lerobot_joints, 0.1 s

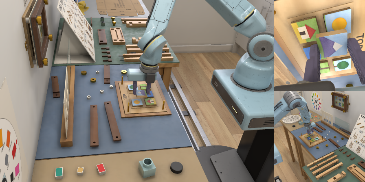R joints 32 50 52 117 -73 48 -44, 514 44 58, 3 4 -100, 100 0 3, 39. Torso joints 517. Base. Camera 715 882 640, -16 -81 -56, -99 15 6
{"j1.pos": 32.1, "j2.pos": 50.4, "j3.pos": 51.5, "j4.pos": 117.4, "j5.pos": -73.2, "j6.pos": 47.8, "j7.pos": -43.9, "grip.pos": 54, "t1.pos": 517.4, "forward.pos": 0.0, "left.pos": 0.0, "turn_left.pos": 0.0}

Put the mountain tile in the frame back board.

{"j1.pos": 34.9, "j2.pos": 51.8, "j3.pos": 50.2, "j4.pos": 115.2, "j5.pos": -73.3, "j6.pos": 47.2, "j7.pos": -49.0, "grip.pos": 45, "t1.pos": 517.3, "forward.pos": 0.0, "left.pos": -0.1, "turn_left.pos": 0.0}
